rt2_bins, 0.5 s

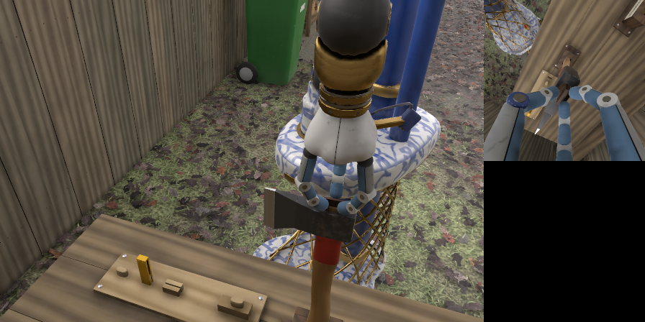R 478 326 1080, -7 0 -100, 87 49 -6, 18, tips 0 -18 147, 14 8 146, -14 8 146. Base. Camera 854 565 1441, -54 -62 -57, -75 66 -1

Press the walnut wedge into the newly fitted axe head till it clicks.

0 128 128 137 128 128 128 222 128 128 128 128 128 128 128 128 128 128 128 128
